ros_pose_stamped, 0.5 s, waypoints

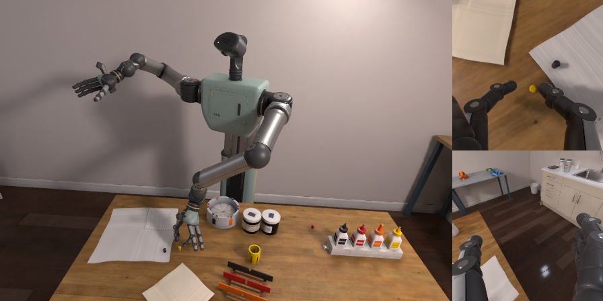R 437 -560 608, 92 -22 -34, -22 -97 3, 126, tips 0 -75 145, 23 74 147, 0 74 147, -23 74 147. L 558 -20 63, 57 -8 -82, -23 -97 -7, 30, tips 0 24 145, 23 -102 129, 0 -23 147, -23 -103 129. Base. Camera 1278 462 1007, -81 -33 -49, -40 92 5
right_pose: {position: {x: 0.4372, y: -0.5595, z: 0.6075}, orientation: {x: 0.813, y: -0.083, z: 0.571, w: 0.076}}
right_gripper: {position: 0.1261}
right_thumb: {thumb_x: 0.0000, thumb_y: -0.0753, thumb_z: 0.1451}
right_index: {index_x: 0.0230, index_y: 0.0736, index_z: 0.1467}
right_middle: {middle_x: 0.0000, middle_y: 0.0736, middle_z: 0.1467}
right_ring: {ring_x: -0.0230, ring_y: 0.0736, ring_z: 0.1467}
left_pose: {position: {x: 0.5583, y: -0.0201, z: 0.0628}, orientation: {x: 0.946, y: -0.123, z: 0.301, w: 0.002}}
left_gripper: {position: 0.0297}
left_thumb: {thumb_x: 0.0000, thumb_y: 0.0244, thumb_z: 0.1449}
left_index: {index_x: 0.0230, index_y: -0.1024, index_z: 0.1291}
left_middle: {middle_x: 0.0000, middle_y: -0.0230, middle_z: 0.1467}
left_ring: {ring_x: -0.0230, ring_y: -0.1025, ring_z: 0.1290}
base: {forward: 0.0000, left: 0.0000, turn_left: 0.000}

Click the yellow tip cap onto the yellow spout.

right_pose: {position: {x: 0.4372, y: -0.5591, z: 0.6078}, orientation: {x: 0.813, y: -0.083, z: 0.571, w: 0.076}}
left_pose: {position: {x: 0.5587, y: -0.0318, z: 0.0464}, orientation: {x: 0.941, y: -0.147, z: 0.303, w: 0.012}}
left_gripper: {position: 0.0298}
left_thumb: {thumb_x: 0.0000, thumb_y: 0.0245, thumb_z: 0.1448}
left_index: {index_x: 0.0230, index_y: -0.1019, index_z: 0.1298}
left_middle: {middle_x: 0.0000, middle_y: -0.0234, middle_z: 0.1465}
left_ring: {ring_x: -0.0230, ring_y: -0.1026, ring_z: 0.1289}
base: {forward: 0.0000, left: -0.0001, turn_left: 0.000}
